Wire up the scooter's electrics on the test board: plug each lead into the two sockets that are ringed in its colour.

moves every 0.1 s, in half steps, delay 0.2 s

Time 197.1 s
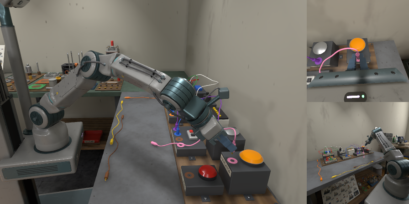C522 R558591380570571503504500400010e451542438

hold
hold
R504504501500500498500
R508510499501500496500e508506503
R508514499e508508503
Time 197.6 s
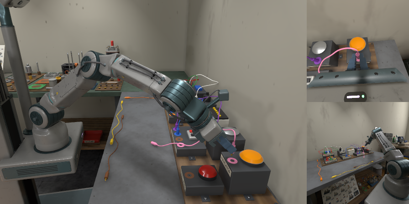C522 R558591380570571502504500400010e451542438

R504514501
R500512502
R498512500
R500514500
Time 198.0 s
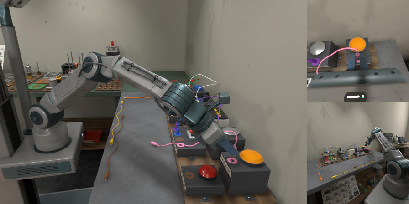C522 R559593380572570503503500400010e452543438

R500516500
R500516500
R500518500
R500524500
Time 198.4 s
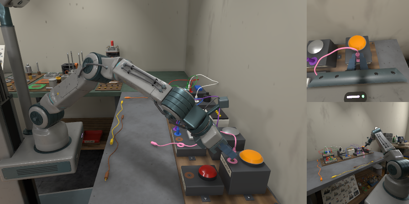C522 R559596380572570502504500400010e452543438

R502526500
R502530500
R502534500
R502534500
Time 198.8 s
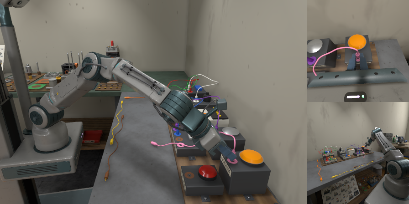C522 R559597380573568502503500400010e452543438

R502524500
R502512500
R500500500
R500496500
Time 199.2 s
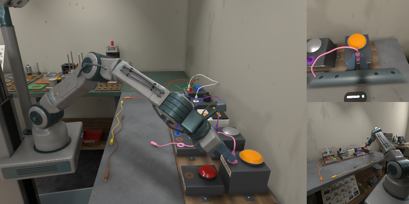C522 R559598380573568502503500400010e452543438

hold
hold
R500496502500500498510
hold
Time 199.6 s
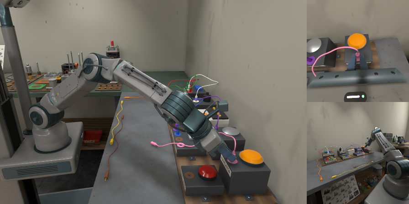C522 R559598380571570503503500400010e453544438

R498496500500500500500
R490490499
R476478499
R452460499
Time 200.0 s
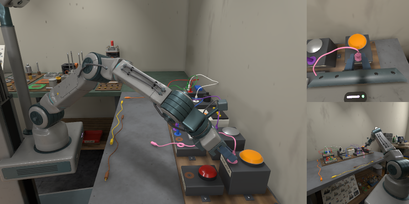C522 R559597380572570503503500400020e452543438

R430446498500502502500
R406440497499504506500
R389442497499506510500e437432536
R377456495500512518500e438438542
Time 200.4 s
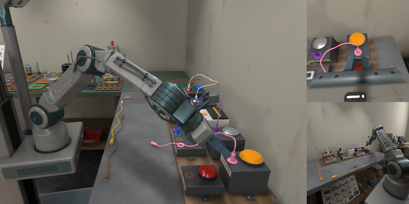C522 R548589380571570502503500400020e443532442

R369470496502518527508e441446544
R365488500505524537500e451458546
R368502504506528543500
R394518524507532549500
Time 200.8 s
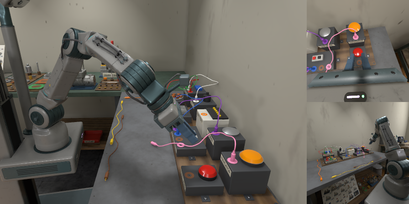C522 R523580379561579496493500400028e430520450

R424530542511534552500
R459542565515536553500
R484548576517536551500
R496550586520536549500
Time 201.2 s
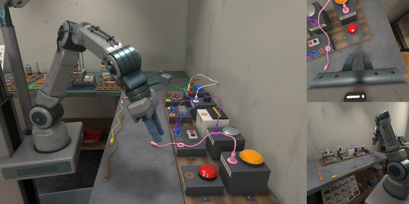C522 R503584385531595491471501404028e431519459

R498552587524534550500e574552522
R500550587526534546500e573558512
R506550588528534544500
R514550587531534541500
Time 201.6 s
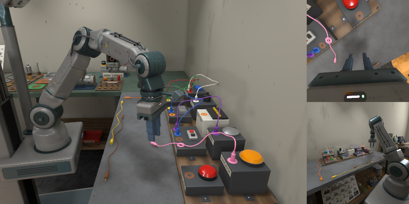C522 R501594402496600503449500414028e444528464

R523552584535534539500
R530556573534532535500
R532558559532528531500
R527552538526522520500
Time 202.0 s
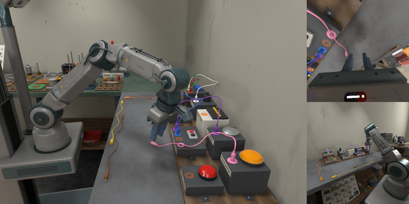C522 R505604419472592528430500429028e457542460

R518540519516514512500
R509520507
R504508503
hold
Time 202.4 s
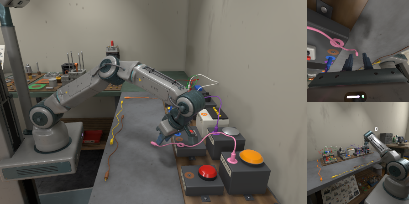C522 R509613426465582545421499439028e463551455

hold
R490506517504500503491
R477512533507498505500
R464522554509494505500
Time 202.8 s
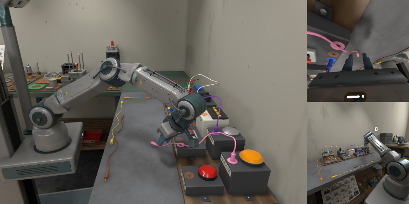C522 R510614426465582545421500439028e462551455

R458528559509492507500
R467534548507494507500
R483534524
R495526505
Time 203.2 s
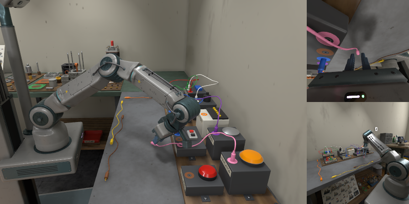C522 R502619437459577549423500436019e461547462

R498512502
hold
hold
R502500498500500500481
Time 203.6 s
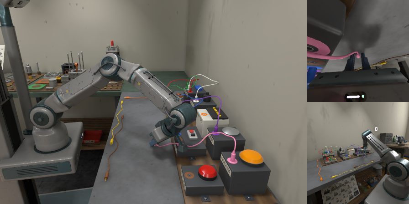C522 R501623439458577549423500436019e461548463

hold
R500500500
hold
hold
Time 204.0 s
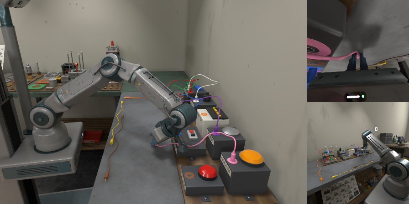C522 R501623438458576549423500436010e461548463

hold
R500486500498498498500
R500466498495494495500
R499438494489482490500
R498422488488470486500
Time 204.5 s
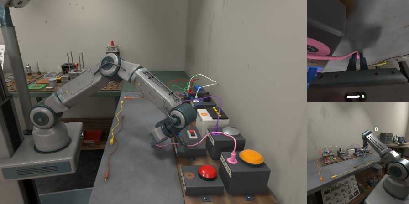C522 R501621438459577548424500435010e460546463

R495422479486458484500
R496436471486450482500
R498456469483448475500
R498470469482452467500
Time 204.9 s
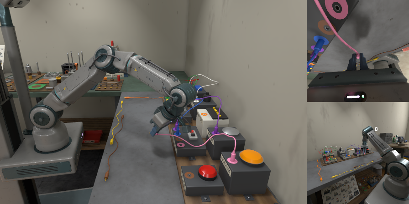C522 R501607435458585531441500419010e454538467

R498480469481458459500
R502488470482464453500
R504492472485470447500e413432518
R504490474487476444500
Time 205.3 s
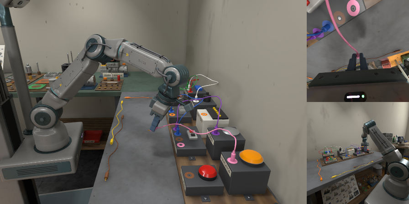C522 R501601429474596509470500405010e441526471

R504486474488480442500
R504484474490484440500
R509482479492488440500
R521484483494490441500
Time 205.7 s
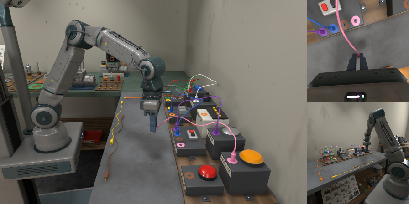C522 R501599424512599498487500401010e421513470

R550490489496488441500
R578498490497486445500
R598512493497486459500
R599524497498486471500
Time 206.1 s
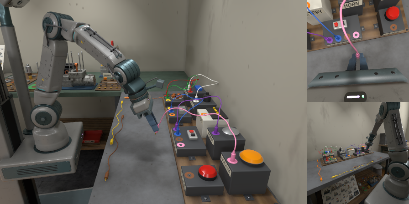C522 R508597421551586498495501400010e411510465

R574532502498490484500
R544530502
R520518503501498496500
hold
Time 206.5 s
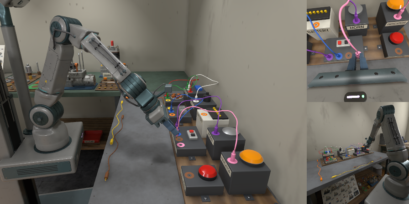C522 R524602420565576501503499400010e422514461

hold
hold
R500500500
R500502500
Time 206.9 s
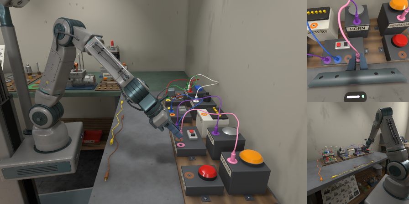C522 R526603421566575502504499400010e423514461

R502508500
R504514499
R504518499
R502516500
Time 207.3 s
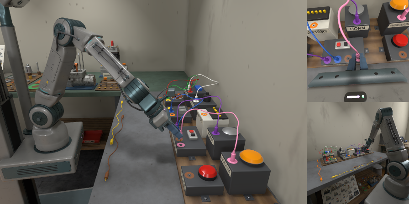C522 R526604421566575502504499400010e424515460

R500516502
R498516500
R498516498
R500518500
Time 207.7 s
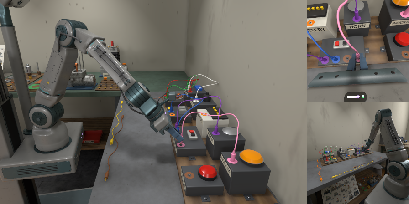C522 R526608421566575502504500400010e425516459

R500522500
R500524500
R500530500502500502500
R500534500
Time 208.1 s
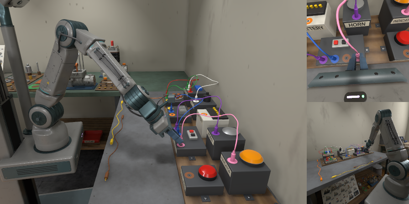C522 R526609420567574502504499400010e425516458

R500528500
R500524500
R500512502
R500500502
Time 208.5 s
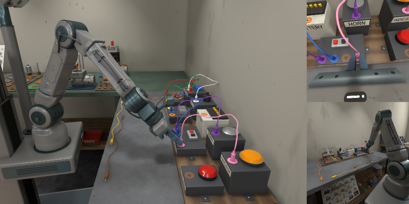C522 R526610420568573503504500400010e426516458

R500496502
hold
hold
R500496500500500500510
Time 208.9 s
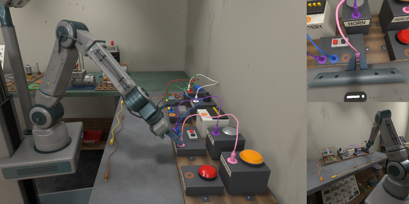C522 R526610420566575502503500400010e426516458

hold
hold
hold
R498500500
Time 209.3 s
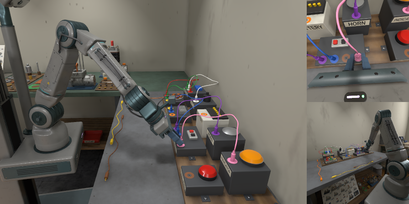C522 R526610420566575502503500400020e426516459

R488488500
R474474498500498502500
R452458499499492508500
R432450499498482518500
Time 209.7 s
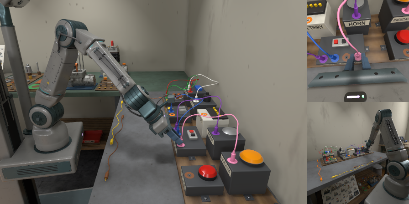C522 R524607420566575502504500400020e423515459

R415452499496470530500
R407462497493460539500
R405478499490456545500e483494508
R403490501486454544508e489496509
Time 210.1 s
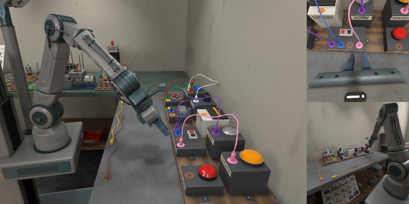C522 R509598420550586511523499403020e414511461

R403502503482454544500
R403508501478454541500
R409514500475454539500
R418516497473452537500
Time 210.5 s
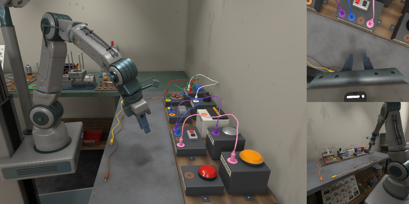C522 R489598420519597511552499415028e410509462

R426518492469452536500
R435516487467454534500
R444516484464454529500
R448516479462454527500
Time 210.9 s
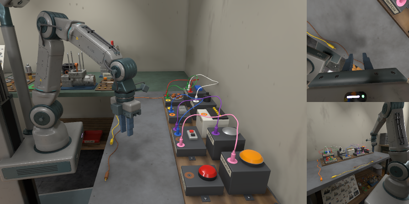C522 R473601419494600492577499436028e406508464

R457516476461454523500
R466516471459454519500
R474516468458456514500
R483518465458456512500
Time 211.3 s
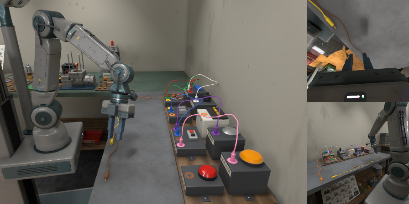C522 R464604414486592462594499465028e401507466

R488526466458460508500
R494536471463464505500
R497538479473472502500
R500532488482480502500
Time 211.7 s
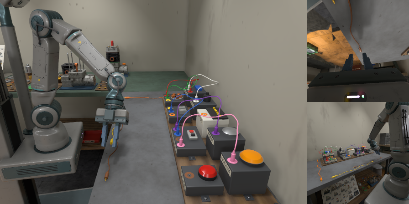C522 R461609407495577436600500492028e401507467

R501520494490490501500
R500508498496496499500
R500500498
hold
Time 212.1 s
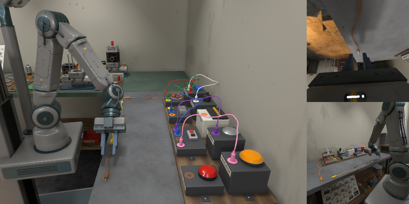C522 R461614406501571429600500502028e404508469

hold
hold
R501504480500500500491
R502512458
R501526436500502500500
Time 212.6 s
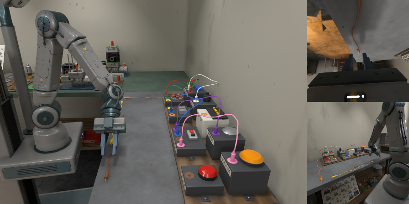C522 R461614405502571429600500502027e405508469

R500534427e566522503
R502538444
R502536472
R499524492
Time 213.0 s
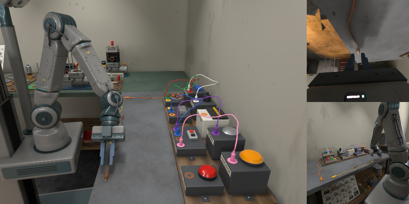C522 R461619392501571429600500501019e416512469

R498512498
R500504500
hold
hold
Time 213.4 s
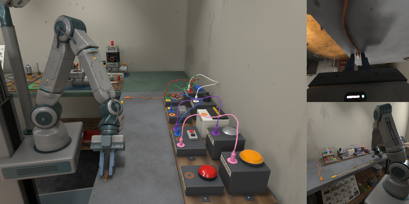C522 R462623391501571429600500501019e420513470

R500504500500500500481
hold
hold
hold
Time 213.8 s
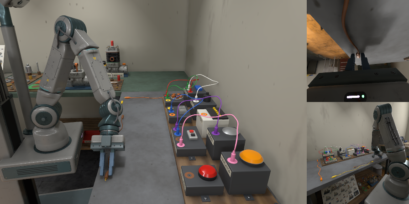C522 R461623391501570429600500501010e420513470

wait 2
R502488500504504501500
R504468499510508499500
R509440495518520498500
R517424492529530496500
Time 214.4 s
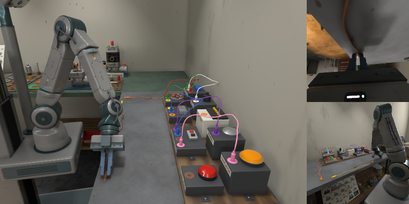C522 R462622391499571430600500499010e417512468

R532430490539538495500
R542446488544542492500
R552462489546544486500
R552470489545544482500
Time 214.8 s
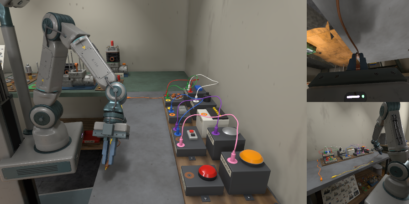C522 R466608389488585448597500477010e414511462

R550476487543544478500
R552484487540544475500
R552490487538544473500
R552492487536544471500
